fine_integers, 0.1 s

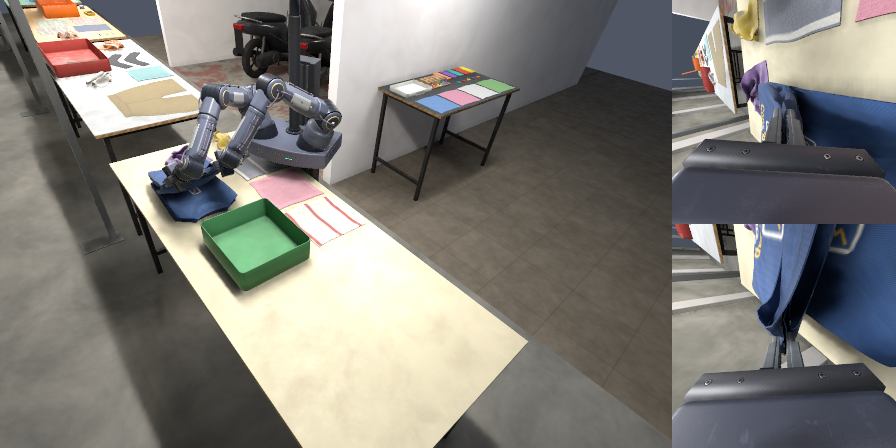R 595 -299 144, -15 -78 -61, 12 60 -79, 7. L 392 -179 143, -48 -63 -61, 37 49 -79, 6. Base. Camera 1594 711 1045, -74 -20 -64, -32 94 8
59543,-29941,14383,-2700,-27353,13425,714,39228,-17874,14288,-8353,-24548,12026,643,0,0,0

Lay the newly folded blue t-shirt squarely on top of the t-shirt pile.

60160,-28997,13283,-2569,-27442,13312,490,39836,-16939,13220,-8391,-24620,11917,401,-15,1,1
